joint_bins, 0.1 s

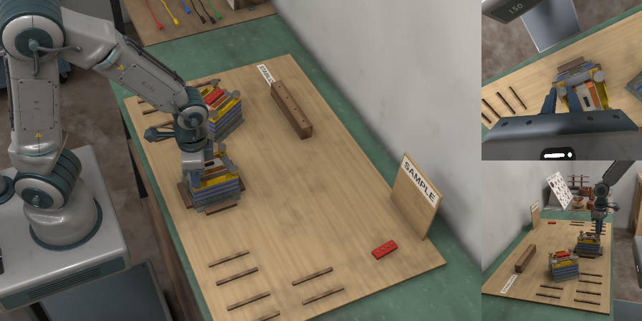R joints 32 5 25 139 -4 36 16, 366 -40 119, 0 0 -100, 33 94 0, 20. Torso joints 457. Base. Camera 143 -849 1138, 25 61 -76, 92 -39 -1

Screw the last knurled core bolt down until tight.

124 127 123 129 130 127 172 24 128 128 128 128
